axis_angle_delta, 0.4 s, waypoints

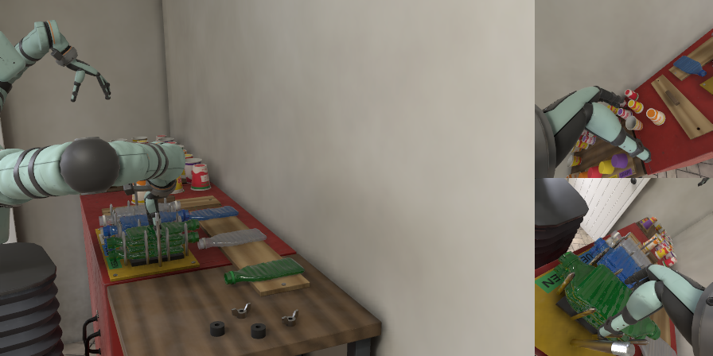R 387 -221 80, 0 0 -100, 19 98 0, 56, tips 12 -8 104, 13 85 105, 6 36 62. L 398 249 341, 0 0 -100, -100 0 0, 81, tips 13 10 103, 18 -89 104, 3 -90 105. Base. Camera -54 -1397 506, 52 82 -25, 84 -54 -2

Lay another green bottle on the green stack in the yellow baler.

right position: 1.3 -0.1 5.5; rotation: 0.31 -0.63 -0.72 0.3; thumb: -0.1 0.0 0.0; index: 0.0 0.2 0.0; middle: 0.0 0.0 0.0
left position: 0.0 0.1 0.0
base: 0.0 0.0 0.0
